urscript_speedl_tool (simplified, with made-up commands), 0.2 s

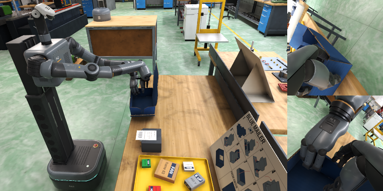R -31 747 1288, -2 100 3, -1 -3 100, 55, tips 17 10 124, 27 84 125, 6 80 124, -16 83 121. L -86 802 1331, 32 95 4, 16 -10 98, 5, tips 17 -44 123, 25 -67 124, 6 -64 124, -14 -62 121. Base. Camera 843, -2 53 85, 100 4 0

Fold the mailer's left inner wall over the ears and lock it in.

right: speedl(in_tool([-0.004, -0.002, -0.021, 0.17, 0.08, 0.03]), a=5)
right: rq_move(92)
right: set_thumb([0.000, 0.000, 0.000])
right: set_index([0.000, 0.000, 0.000])
right: set_middle([0.000, 0.014, 0.002])
right: set_ring([0.000, 0.000, 0.000])
left: speedl(in_tool([0.000, 0.000, 0.000, 0.00, 0.00, 0.00]), a=5)
left: rq_move(255)
left: set_thumb([0.010, -0.074, -0.051])
left: set_index([-0.005, 0.046, -0.020])
left: set_middle([0.000, 0.024, -0.008])
left: set_ring([0.000, 0.008, -0.003])
set_base([0.000, 0.000, 0.00])
